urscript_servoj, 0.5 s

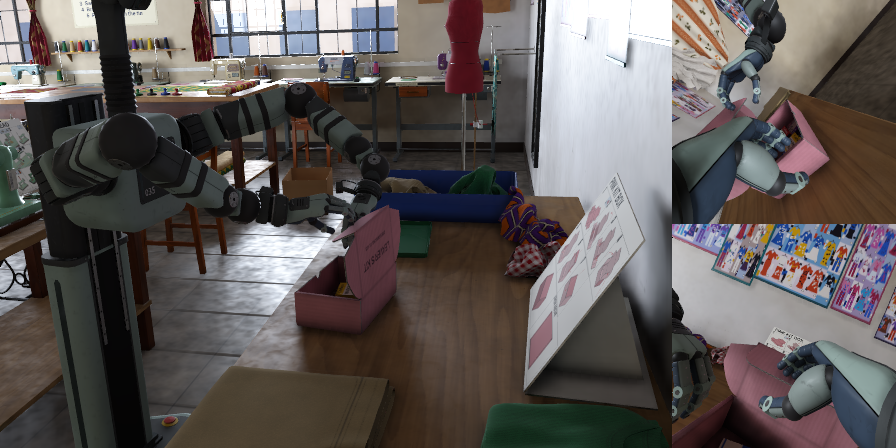R joints 115 26 45 119 -14 55 -39, 555 15 176, 49 56 -67, 81 -1 59, 41, tips 13 12 104, 18 66 105, 4 66 105, -9 69 100. L joints 113 39 38 84 -4 -48 -95, 530 136 90, -3 -29 -96, -8 96 -28, 41, tips 13 -13 104, 18 -66 105, 3 -68 107, -10 -66 102. Torso joints 652. Base. Camera 1052 -1193 577, -37 88 -29, 93 37 -4
servoj([2.0022, 0.4622, 0.7830, 2.0739, -0.2458, 0.9654, -0.6815]) # right
rq_move(126) # right
set_thumb([0.013, 0.012, 0.104]) # right
set_index([0.018, 0.066, 0.105]) # right
set_middle([0.004, 0.066, 0.105]) # right
set_ring([-0.009, 0.069, 0.100]) # right
servoj([1.9708, 0.6802, 0.6689, 1.4671, -0.0616, -0.8346, -1.6567]) # left
rq_move(124) # left
set_thumb([0.013, -0.013, 0.104]) # left
set_index([0.018, -0.066, 0.105]) # left
set_middle([0.003, -0.068, 0.107]) # left
set_ring([-0.010, -0.066, 0.102]) # left
set_torso([0.652])
set_base([0.000, 0.000, 0.0000])

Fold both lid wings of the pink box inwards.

servoj([2.1300, 0.7590, 0.6996, 2.1951, -0.1465, 0.6858, -0.5273]) # right
rq_move(127) # right
set_thumb([0.013, 0.013, 0.104]) # right
set_middle([0.004, 0.067, 0.105]) # right
set_ring([-0.011, 0.066, 0.102]) # right
servoj([1.8413, 0.8060, 0.8893, 1.3062, 0.0076, -0.9785, -1.1460]) # left
rq_move(127) # left
set_middle([0.003, -0.066, 0.105]) # left
set_base([0.000, 0.000, 0.0003])
